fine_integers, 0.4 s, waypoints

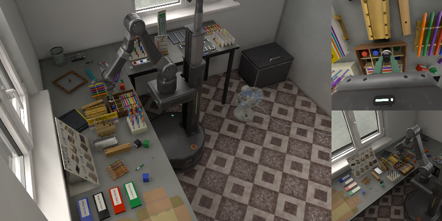R 467 -52 117, 0 -1 -100, -7 -100 1, 20. Base. Camera 735 1463 1514, -28 -63 -72, -90 43 -2
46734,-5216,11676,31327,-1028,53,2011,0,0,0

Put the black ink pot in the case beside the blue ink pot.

46700,-5294,11110,31393,-1055,41,1401,1,9,0
